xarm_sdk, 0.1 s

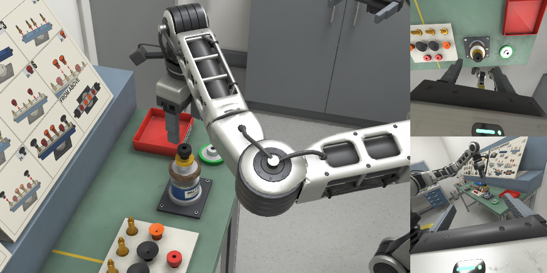R 378 -181 261, 18 98 -7, 98 -18 -6, 110. L 494 301 193, 4 -2 -100, 8 -100 3, 70. Base. Camera 34 909 807, 43 -63 -65, -82 -57 1
right.set_servo_cartesian([377.6, -180.9, 260.8, -141.0, -84.8, 40.7])
right.set_gripper_position(850)
left.set_servo_cartesian([493.9, 301.0, 192.7, 178.4, -2.0, 4.9])
left.set_gripper_position(541)
base.move(0.0, 0.0, 0.0)

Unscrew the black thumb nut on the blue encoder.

right.set_servo_cartesian([377.6, -180.9, 261.1, -141.1, -84.8, 40.8])
left.set_servo_cartesian([494.4, 300.5, 192.8, 179.6, -0.8, -1.3])
base.move(-0.2, 0.0, 0.0)
